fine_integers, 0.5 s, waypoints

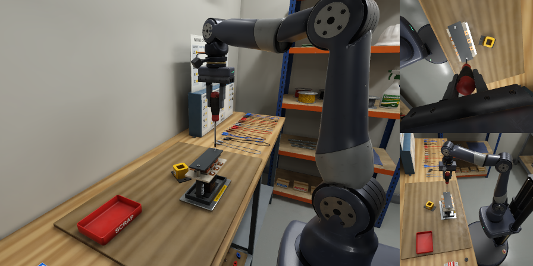R 440 -183 326, 0 0 -100, 100 -10 0, 33. Base. Camera 194 477 489, 39 -85 -36, -91 -42 -1
44037,-18279,32628,-23262,-21094,53,3276,0,0,0

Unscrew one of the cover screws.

44250,-18395,32600,-30890,-5511,63,4,4,0,-1
